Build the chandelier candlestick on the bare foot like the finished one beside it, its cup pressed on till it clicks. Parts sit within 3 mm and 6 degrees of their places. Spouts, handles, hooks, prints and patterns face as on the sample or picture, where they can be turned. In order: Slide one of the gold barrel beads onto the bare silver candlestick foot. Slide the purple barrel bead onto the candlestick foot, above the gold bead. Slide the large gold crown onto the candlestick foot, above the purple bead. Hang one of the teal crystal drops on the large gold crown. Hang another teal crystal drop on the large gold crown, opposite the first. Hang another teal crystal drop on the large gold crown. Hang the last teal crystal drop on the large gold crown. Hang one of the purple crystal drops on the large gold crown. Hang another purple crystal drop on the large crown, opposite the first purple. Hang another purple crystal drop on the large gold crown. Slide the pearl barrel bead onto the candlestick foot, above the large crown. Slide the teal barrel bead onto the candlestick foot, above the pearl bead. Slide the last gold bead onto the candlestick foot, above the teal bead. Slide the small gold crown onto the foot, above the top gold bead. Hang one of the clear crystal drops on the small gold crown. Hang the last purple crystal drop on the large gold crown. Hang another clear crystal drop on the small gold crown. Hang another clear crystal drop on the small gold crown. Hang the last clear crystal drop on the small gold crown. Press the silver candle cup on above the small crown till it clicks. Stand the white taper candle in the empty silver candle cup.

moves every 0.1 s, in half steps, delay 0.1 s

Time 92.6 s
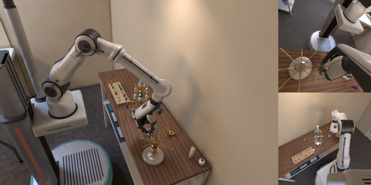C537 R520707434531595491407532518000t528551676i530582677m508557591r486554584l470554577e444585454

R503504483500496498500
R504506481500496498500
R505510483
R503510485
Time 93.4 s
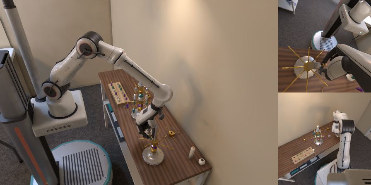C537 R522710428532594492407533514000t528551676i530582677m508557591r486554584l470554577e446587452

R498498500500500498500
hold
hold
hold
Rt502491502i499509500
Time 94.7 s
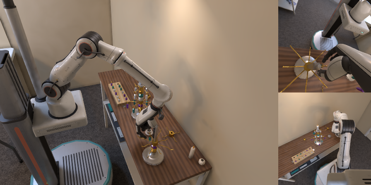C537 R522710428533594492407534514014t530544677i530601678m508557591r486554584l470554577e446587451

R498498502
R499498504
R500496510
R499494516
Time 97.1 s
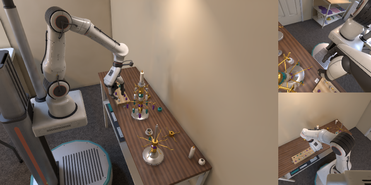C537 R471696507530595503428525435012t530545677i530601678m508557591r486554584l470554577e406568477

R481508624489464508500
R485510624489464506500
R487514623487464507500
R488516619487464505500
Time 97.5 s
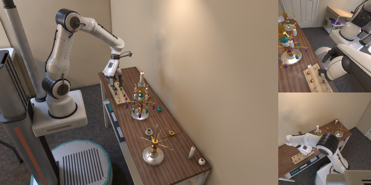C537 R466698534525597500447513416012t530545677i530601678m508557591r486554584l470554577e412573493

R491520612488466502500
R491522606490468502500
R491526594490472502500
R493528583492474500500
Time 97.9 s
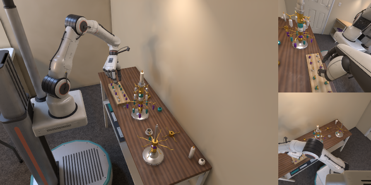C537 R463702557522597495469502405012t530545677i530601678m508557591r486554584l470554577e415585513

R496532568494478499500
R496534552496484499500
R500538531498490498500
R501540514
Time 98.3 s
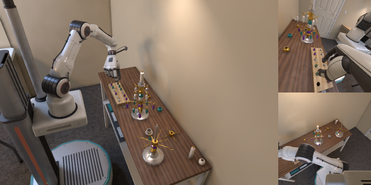C537 R462710571523597492483496402012t530545677i530601678m508557591r486554584l470554577e414596526

R501540504502498500500
R500538500
R500532498
R500528498
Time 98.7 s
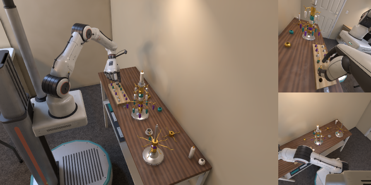C537 R462718572524597492484496401012t530545677i530601678m508557591r486554584l470554577e415602530

R500520498
R500514498
R500508498
R500504498
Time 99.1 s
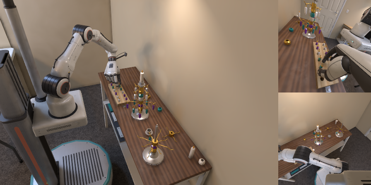C537 R462723572524597492484496401012t530545677i530601678m508557591r486554584l470554577e416604532

hold
hold
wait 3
R501498496
hold
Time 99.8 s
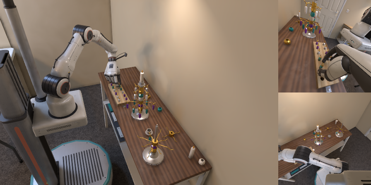C537 R462723572523597493484496401012t530545677i530601678m508557591r486554584l470554577e416605532

R499498496
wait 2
Rt500506500i500490500
Ri501491501
Ri501491501
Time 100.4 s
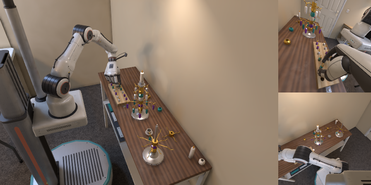C537 R463723572523597493484496401011t530546677i530599678m508557591r486554584l470554577e416604532

Ri500491500
Ri499490499
Ri499493499
hold
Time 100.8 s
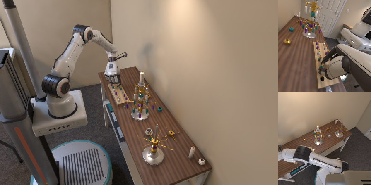C537 R463723572523597493484496401000t530551677i530586678m508557591r486554584l470554577e416604532

Ri500497500
Ri500496500
Rt499501500i500495500
R500498498t499502500i500495499
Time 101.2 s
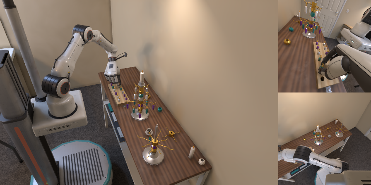C537 R463723572523597493484496401000t529550677i530583679m508557591r486554584l470554577e416604532

Rt499503499
R500498498t500505498i500498498
R500496498
R500492498
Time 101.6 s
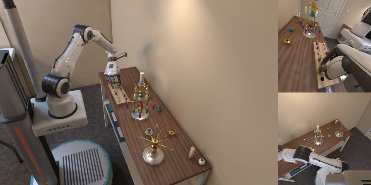C537 R463723572523597493484496401000t529550677i530581678m508557591r486554584l470554577e416604532

R500484498
R499476496
R499470496
R497466496
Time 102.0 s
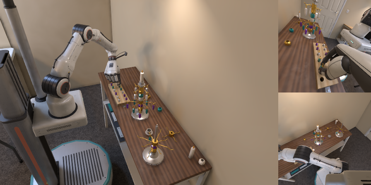C537 R463720572523597493484496401000t529551677i530583678m508557591r486554584l470554577e416603531

R498458492500498500500
R496454482502496502500
R496450470502494502500
R497450458502492502500
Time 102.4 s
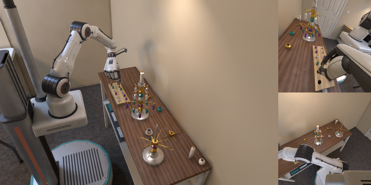C537 R462712571523597494486497401000t529551677i530583678m508557591r486554584l470554577e414597527

R503452444503490504500
R507456433503488504500
R512460422505486503500
R516462411505486503500
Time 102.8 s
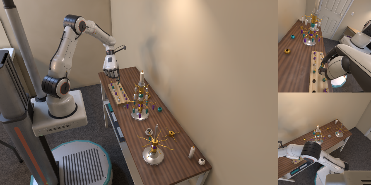C537 R463702560521598499494500400000t529551677i530583678m508557591r486554584l470554577e411585514

R521466404503484504500
R524470399503484504500
R527474394503484504500
R528476390501482504500
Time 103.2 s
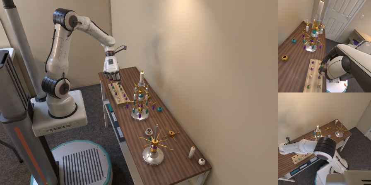C537 R467695540518598506506505400000t529551677i530583678m508557591r486554584l470554577e406573495

R532478387501482504500
R532480387501482504500
R533480383501482504500
R535482383501482504500
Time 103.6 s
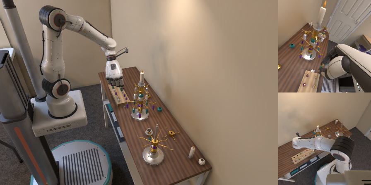C537 R474691516513599511521509403000t529551677i530583678m508557591r486554584l470554577e399566476

R535482383500482502500
R537484382500482502500
R535484383500482502500
R537484380500482502500
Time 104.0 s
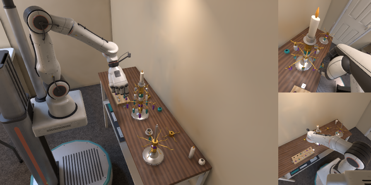C537 R481687491507598516534513407000t529551677i530583678m508557591r486554584l470554577e387565463

R537484382498482502500
R537486382498482502500
R537488380498480500500
R537488380498480500500
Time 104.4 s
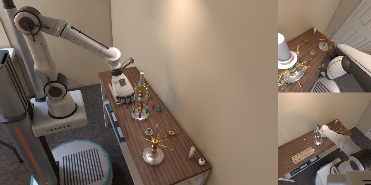C537 R488684466501598519547516413000t529551677i530583678m508557591r486554584l470554577e380565462

R537490382498480500500
R539490382498480500500
R539492384496480501500
R542494385496480501500
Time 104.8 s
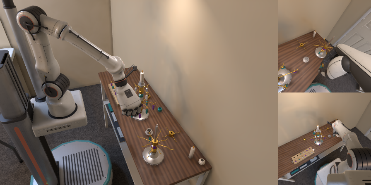C537 R496682441496598520561518423000t529551677i530583678m508557591r486554584l470554577e384565464

R546498388498478502500
R549500392498476502500
R552504395498476502500
R554508403498476502500
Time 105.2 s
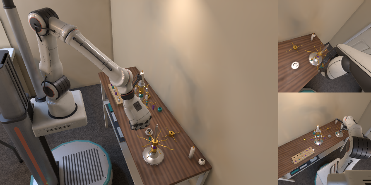C537 R505682417490598519573520434000t529551677i530583678m508557591r486554584l470554577e399566459

R555512411498474502500
R556518417498472502500
R556528427498474502500
R555536438499474504500
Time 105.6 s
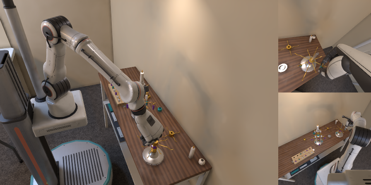C537 R516685398482597516583523450000t529551677i530583678m508557591r486554584l470554577e416571447

R550544453499474504500
R546548464498476502500
R539552480498478502500
R533552491500482502500
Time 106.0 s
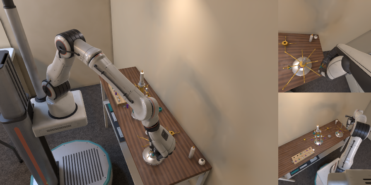C537 R527694386475596512590528467000t529551677i530583678m508557591r486554584l470554577e431581436

R527548503500484502500
R520536508498488500500
R512522510498492500500
R503510505
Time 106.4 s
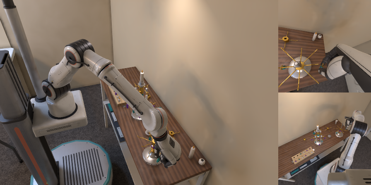C537 R532704386471595509593530478000t529551677i530583678m508557591r486554584l470554577e440588432

R500504502
hold
hold
hold
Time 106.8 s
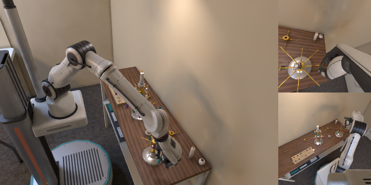C537 R533705386471595508593530480000t529551677i530583678m508557591r486554584l470554577e441589431

hold
R498498502
R497498505
R497496505
hold
R498498502
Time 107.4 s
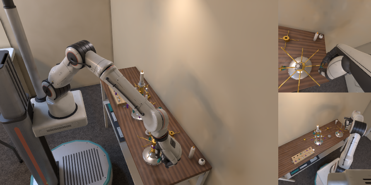C537 R533705387471595508593530480000t529551677i530583678m508557591r486554584l470554577e440589432

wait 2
R496498503
R497498505
R496500509
R493502514502500498500
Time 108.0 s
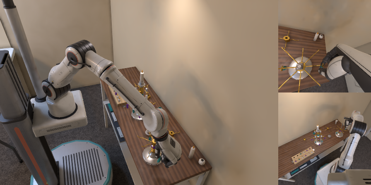C537 R533705387471595508593530480000t529551677i530583678m508557591r486554584l470554577e440589432

R491504518
R490504520
R492508520
R493508516
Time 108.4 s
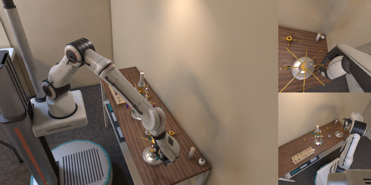C537 R532707391472596509593529480000t529551677i530583678m508557591r486554584l470554577e439588433

R494510511
R495506507
R497504505
hold
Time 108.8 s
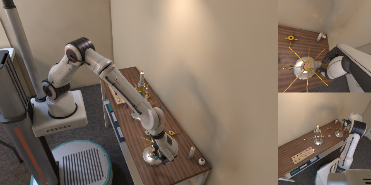C537 R531709393472596509593529480000t529551677i530583678m508557591r486554584l470554577e439587434

hold
hold
Rt506496500i500509500
Rt509494500i499509500
Rt510493500i498509500
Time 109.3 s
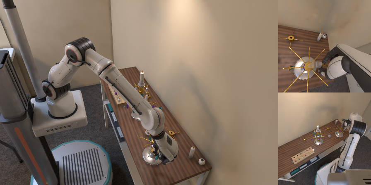C537 R531709393472596509593529480000t530551677i530584678m508557591r486554584l470554577e439587434

Rt500498500i499510499
Rt494501500i500507500
Rt492503500i501504500
Ri501500501
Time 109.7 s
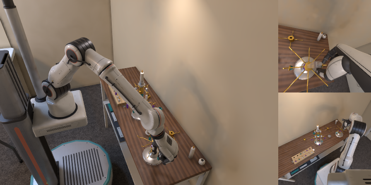C537 R531709393472596509593529480010t535546677i529597677m508557591r486554584l470554577e439587434

hold
hold
Rt499500501
hold
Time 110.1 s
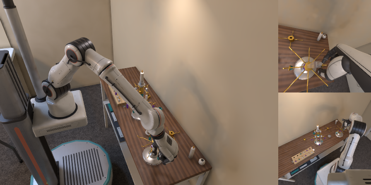C537 R531709393472596509593529480008t530548677i530597678m508557591r486554584l470554577e439587434

hold
hold
hold
hold
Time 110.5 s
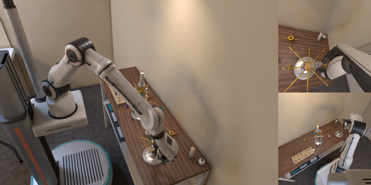C537 R531709393472596509593529480009t529547678i530597678m508557591r486554584l470554577e439587434

hold
hold
hold
hold
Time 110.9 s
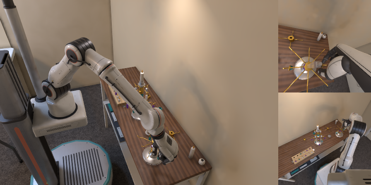C537 R531709393472596509593529480009t529547678i530597678m508557591r486554584l470554577e439587434

hold
hold
hold
hold
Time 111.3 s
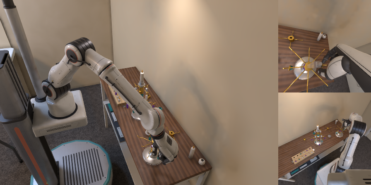C537 R531709393472596509593529480009t529547678i530597678m508557591r486554584l470554577e439587434

hold
hold
hold
hold
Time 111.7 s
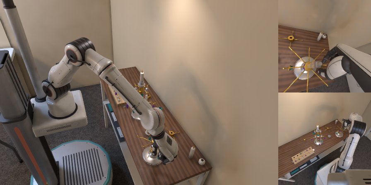C537 R531709393472596509593529480009t529547678i530597678m508557591r486554584l470554577e439587434

R496498499
R497498496
R496496493
R495494487
R496492478
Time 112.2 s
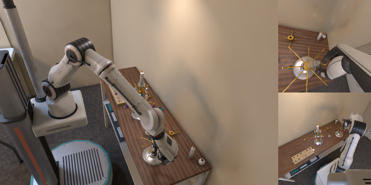C537 R531709392472596509593529480008t529547678i530597678m508557591r486554584l470554577e439587433

R495488475
R493478475500502500500
R488466480500506498500
R480454490498510498500
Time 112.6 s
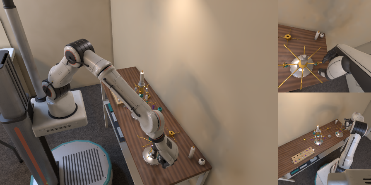C537 R530707387472595509593530479008t529547678i530597678m508557591r486554584l470554577e439588432

R472446502497512496500
R464442516497514496500
R455444530497516496500
R446450546497518496500
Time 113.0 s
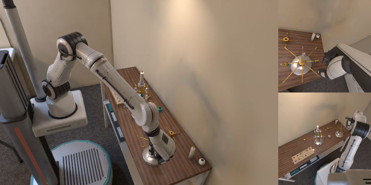C537 R525696387475596510592527471008t529547678i530597678m508557591r486554584l470554577e431581436

R441456559497518496500
R435462571495518497500
R435468581496518499500
R435476591494518499500
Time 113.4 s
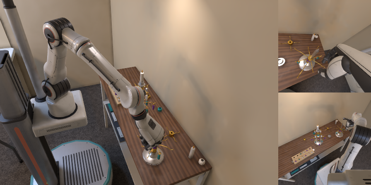C537 R513687398481598510588522457008t529548678i530597678m508557591r486554584l470554577e414570448

R437480601494516499500
R442486606494514501500
R443492612493514504500
R449496617493512506500
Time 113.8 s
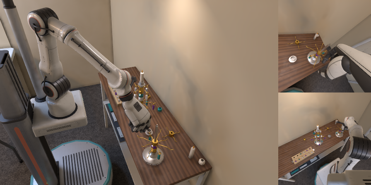C537 R500682419485599508582517445008t529547678i530597678m508557591r486554584l470554577e394565461

R451500620493512506500
R456504621493510504500
R457506619495508503500
R459506619495508505500
